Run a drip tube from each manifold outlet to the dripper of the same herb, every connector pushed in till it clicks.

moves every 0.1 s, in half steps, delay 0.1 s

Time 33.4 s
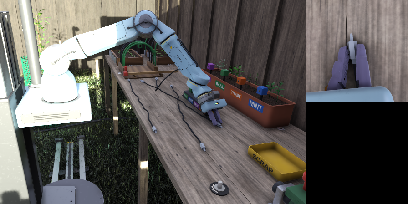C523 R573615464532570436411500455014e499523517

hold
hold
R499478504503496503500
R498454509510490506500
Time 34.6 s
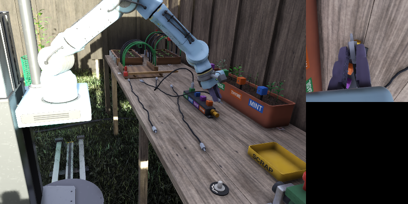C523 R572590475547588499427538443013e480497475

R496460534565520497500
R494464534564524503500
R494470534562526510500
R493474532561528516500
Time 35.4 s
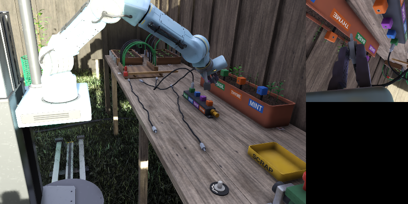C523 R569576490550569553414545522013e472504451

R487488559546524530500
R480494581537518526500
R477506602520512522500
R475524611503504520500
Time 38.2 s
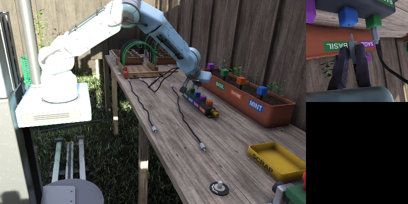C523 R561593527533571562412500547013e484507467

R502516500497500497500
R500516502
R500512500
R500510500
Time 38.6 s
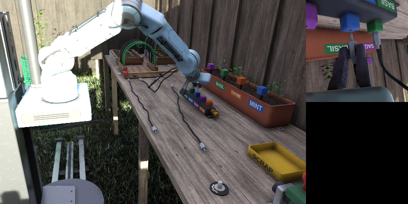C523 R561595527534571561412502547013e485509467

R500512500
R500516500498500500500
R500520500499500502500
R500526500499500504500
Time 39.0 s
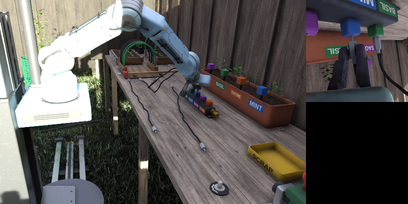C523 R561597527535571561412502547013e486510466

R498530500497500505500
R498532499497500505500
R498538499496500507500
hold
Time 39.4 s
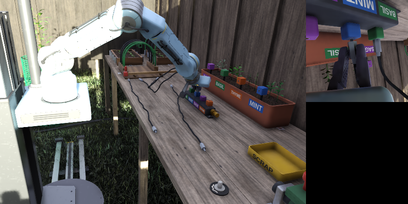C523 R561599527535571562412502547013e487512466

R498534500
R500516500499500502500e505500511
R500506500500500500500e501496506
R500500500e499496502
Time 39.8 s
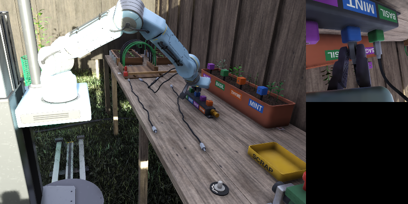C523 R561600527534571561412501547013e487512467

R502496500500500498500
hold
hold
R500498500500500498516
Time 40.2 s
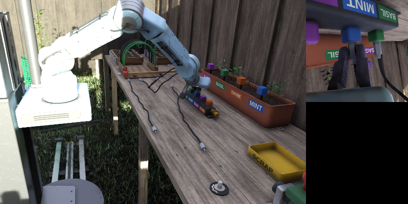C523 R561600527534571561412502547013e487512467

R500500500
R498502500
hold
R498502500
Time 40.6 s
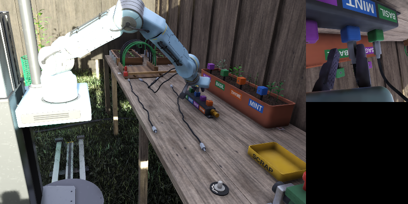C523 R561600527535571561412502547029e487512466

R498500500
hold
hold
R492482483
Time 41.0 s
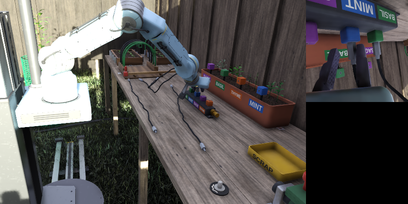C523 R561600527535571561412502547029e487512466

R483462463498500500500
R475450430490498500500
R475454405480496501500
R480470392466494502500
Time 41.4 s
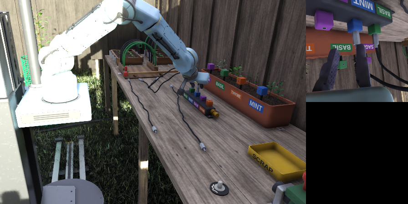C523 R556590513534576556411506546029e478501464

R487488392451492501500
R490498398441488504500
R490500399437486505500
R492502397436486507500
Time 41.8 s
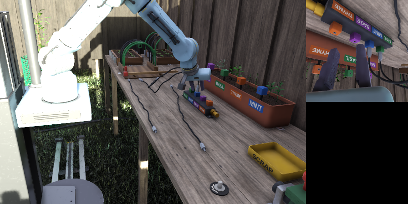C523 R553589490528593524408519533029e474490476

R490502399438486509500
R490502399437486511500
R490500399437484513500
R491502401438484515500
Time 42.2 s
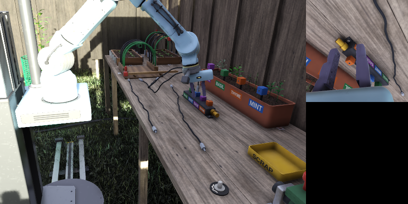C523 R550589471520597488404522515029e475488487

R490506399438486517500
R491512401439486519500e541540570
R490518399441488520500e549554566
R492532397449490518500e552568547
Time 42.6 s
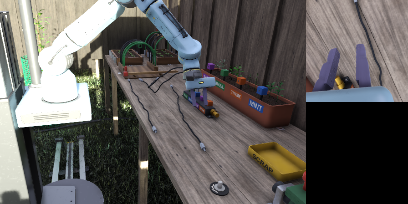C523 R547591446510583444400509496029e485496503

R492548399461492516500e554580526
R492558416476494510500e547574505
R495556444488496503500e535556492
R496546464
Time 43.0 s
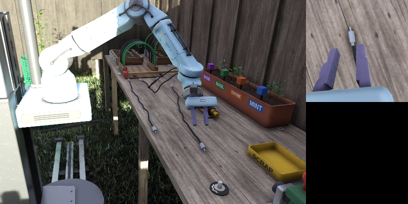C523 R545601428506571430400500491029e494511504

R500534482
R500518492
hold
hold
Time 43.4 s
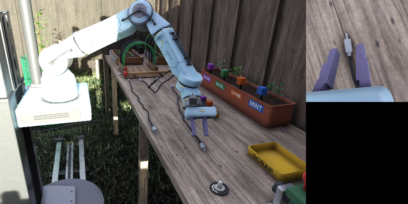C523 R544606425507570429400500490029e496514503

hold
R509512494500502500494
R518524488
R518532488
R512532491
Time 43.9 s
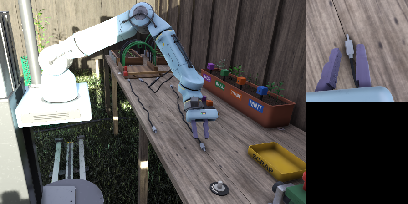C523 R546608424506570429400500491023e497517501

R507528494
R503520497
R500508502
hold
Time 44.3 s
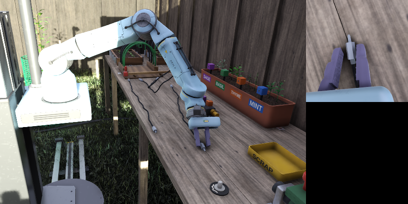C523 R548614423506570429400500491023e500523500

hold
R500500500500500500477
hold
hold
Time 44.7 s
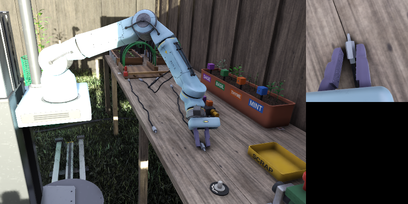C523 R548615423506570429400500491016e500523500

hold
hold
hold
hold
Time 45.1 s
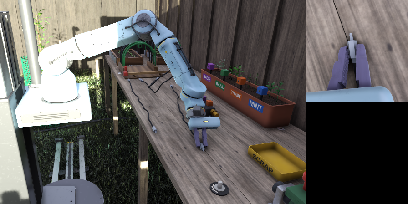C523 R548615423506570429400500491013e500523500

hold
R501478506502498501500
R503452512509492504500
R504430524524480507500
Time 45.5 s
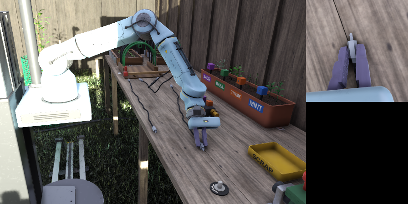C523 R548613423506571430400499491013e499521500

R505422532539470509500
R506426535548470503500e425406401
R509438537550474496500e429432408
R511446545553478489500e430452406
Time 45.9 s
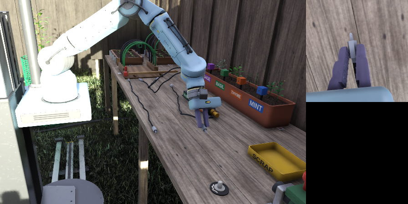C523 R549598429514587452404500472013e486501484

R512446549556486485500e429464402
R511446555559496482500
R512452561563506481500
R513458563566514484500
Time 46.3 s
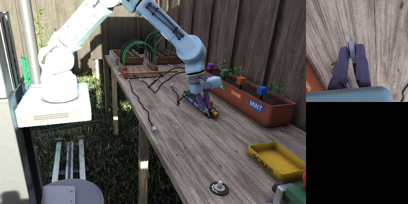C523 R552585442530595497409528470013e469493461

R512464561565520489500
R511472561565526495500
R510478559563530504500
R510482557562532512500
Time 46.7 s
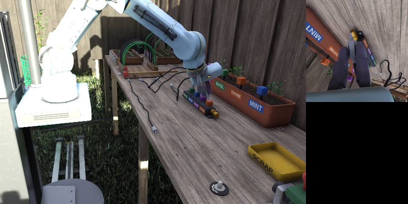C523 R555578455540585534409542502013e463496450

R510486557561532516500
R510488566558532519500
R513490579553530522500
R517494597540520519500
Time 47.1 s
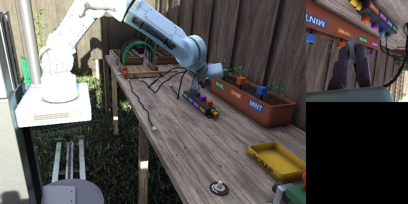C523 R558574469542569559411521539013e465500446

R519502615521510509500
R519514623504504507500
R519526623496502511500
R517540607495500515500
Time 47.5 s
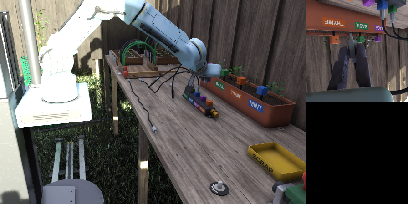C523 R562575490541564565413508548013e470500452

R515554587495500515500
R511556561496500509500
R506552535497500505500
R502540516
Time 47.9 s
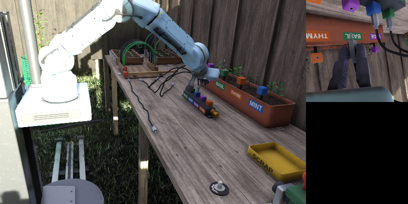C523 R565586510534570563412501548013e481504465

R502528510
R501516504
hold
hold
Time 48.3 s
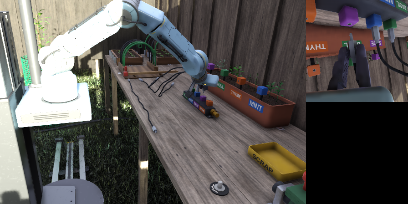C523 R566593512534571562412500548013e484508465

hold
hold
hold
R500506502
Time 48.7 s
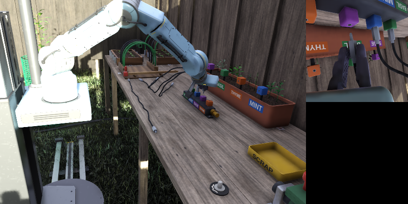C523 R566593512534571562412500548013e484508465

R501512504498500500500
R501514504
R500512500e503504505
R500512498e503504503
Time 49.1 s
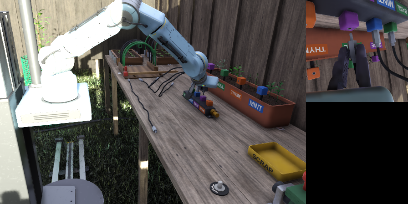C523 R566595513534571562412500548013e485509466

R500512500
R500516500
R498520500499500502500
R498524500
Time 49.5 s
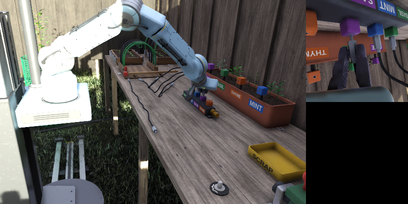C523 R566597513534571562412501548013e486511466

R498530500499500504500
R498532500498500507500
R498536500
R496536501
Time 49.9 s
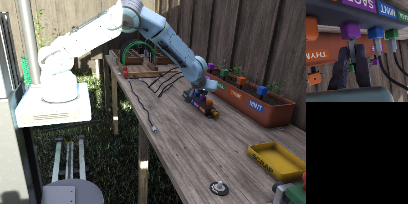C523 R566598513534571562412500548013e486512465

R496526501
R498516500497500505500
R500506500498500500500
R500500500
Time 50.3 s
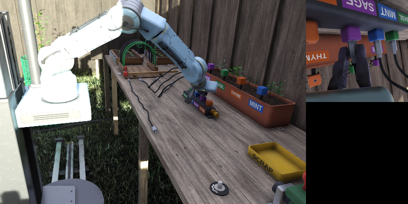C523 R566599513534571562412500548013e486512465

R500496500500500500500
R500494500
hold
hold
R500498500500500498515
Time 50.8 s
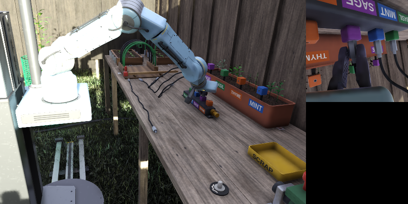C523 R566599513534571562412500548013e486512465

R500500500
R498500500500500500500
R498502500
R496502501
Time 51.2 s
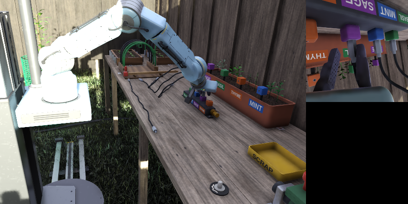C523 R565599513534571561412501548028e486512465

R498502500
hold
hold
R490482484
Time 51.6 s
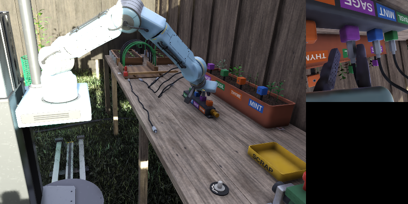C523 R565599513534571561412501548028e486512465

R479464466498498500500
R459452442489498498500
R441454432477496497500
R434470431462490495500
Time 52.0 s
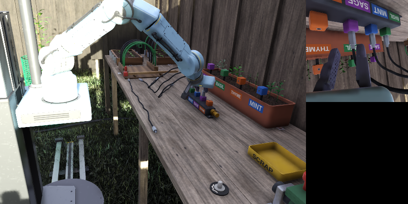C523 R559592504534574558412504547028e480504463

R436490437449486494500
R439502443442484497500
R439502445438484498500
R443502444438482500500
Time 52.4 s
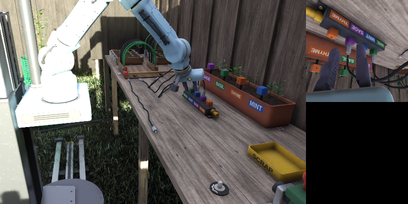C523 R543589489531592524407524530028e468484476

R446502445441482502500
R449502449444484505500
R452500456450486506500
R457502457452486507500
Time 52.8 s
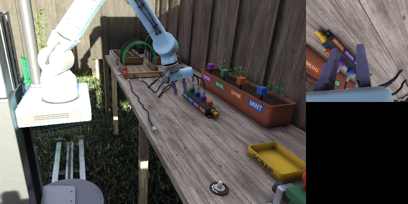C523 R532589479527596493404528510028e465479491

R457504459455486509500
R460506462457486508500
R459510458455488511500
R457514459454488513500
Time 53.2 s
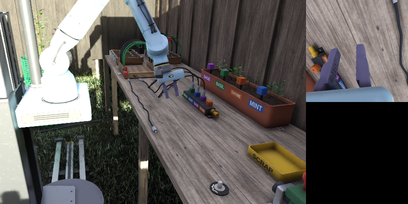C523 R523590470523591465403522491028e465478510

R457516459454488513500
R453526458458490512500
R450536456462490513500
R453544458470492511500
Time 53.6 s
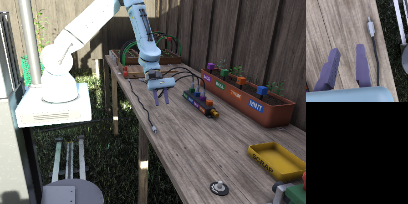C523 R511595459518576437403505477028e475496541

R461550464483496506500
R469550474
R480540484496500501500
R490526492498500500500
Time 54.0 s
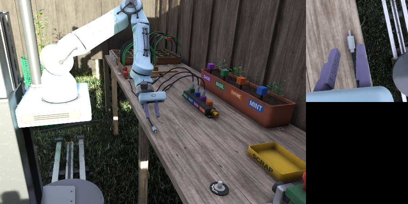C523 R504605454518571432403500475028e483514549

R495512497
hold
hold
hold
R513508493500500500495
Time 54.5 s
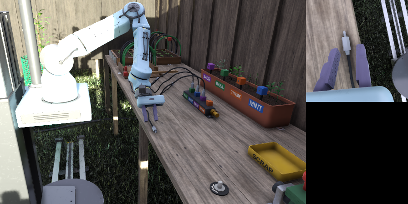C523 R504606453517571431403500475028e484516549

R523516486498500500500
R521524487
R515528492
R509524496
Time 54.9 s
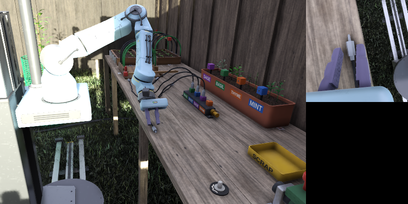C523 R507610451517570431403500476023e487520548

R504518499
R500508500500502498500
hold
R500500500500500500500
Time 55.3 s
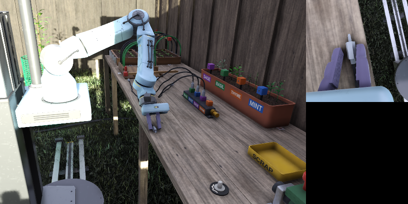C523 R508613450517570431403500476023e489524548

R500500500500500500477
R500500500500500500500
hold
hold
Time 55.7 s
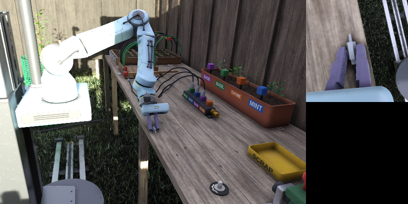C523 R508613450517570431403500476014e489524548

hold
hold
hold
hold
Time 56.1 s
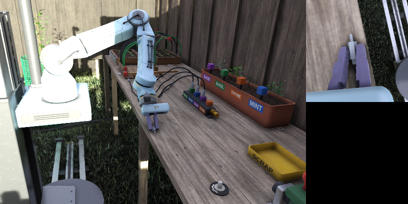C523 R508613450517570431403500476013e489524548

R505476505504498501500
R510454508509496502500
R511450510517492502500
R513454513525490502500
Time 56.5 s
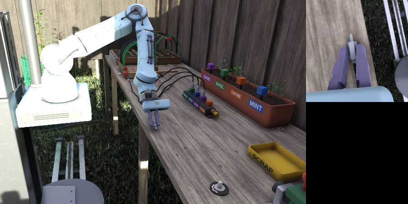C523 R509607452518573434403500474013e485510541

R513452513532490503500
R515454513531490501500
R513464511526492498500
R513472511524496498500
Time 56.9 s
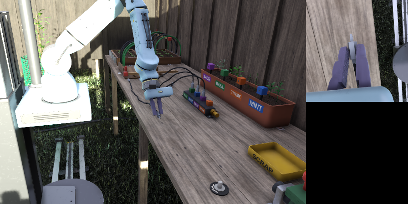C523 R512598454521586453406506468013e473485515

R513476509524498498500
R510476508524498496500e454462404
R511476512524498496500
R513476513524500496500
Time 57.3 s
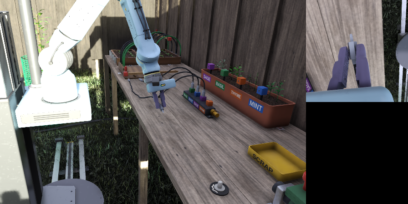C523 R515593457524592469406514468013e463476494

R513476511526504496500
R514478515528506497500e464494428
R516478515530506497500e471498439
R519478518532506496500e473502441
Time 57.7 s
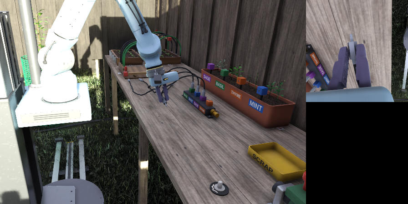C523 R517588459526595485406521473013e456474482

R524472525544514496500e475508432
R535466533557522497500e479516423
R541466535562528502500
R539472536561532506500
